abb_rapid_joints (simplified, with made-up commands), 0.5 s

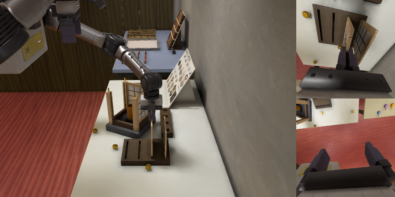R joints 109 57 -74 134 121 -105 77, 319 -227 643, 0 0 -100, 9 -100 0, 94. L joints 62 9 -88 66 66 -77 -31, 560 10 203, 0 0 -100, 100 1 0, 5. Torso joints 526. Base. Camera 577 -1088 854, -3 89 -45, 100 2 -2
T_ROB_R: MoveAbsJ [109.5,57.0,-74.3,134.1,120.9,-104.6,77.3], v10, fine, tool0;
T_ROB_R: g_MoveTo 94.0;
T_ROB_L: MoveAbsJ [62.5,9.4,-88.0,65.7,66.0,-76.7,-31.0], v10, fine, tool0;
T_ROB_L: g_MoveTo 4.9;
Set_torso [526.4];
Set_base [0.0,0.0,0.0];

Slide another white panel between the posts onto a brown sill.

T_ROB_R: MoveAbsJ [109.4,57.0,-74.3,134.2,120.8,-104.5,77.3], v10, fine, tool0;
T_ROB_L: MoveAbsJ [71.0,23.8,-84.5,90.1,73.0,-87.6,-29.0], v300, fine, tool0;
T_ROB_L: g_MoveTo 0.0;
Set_base [0.0,-0.2,0.0];
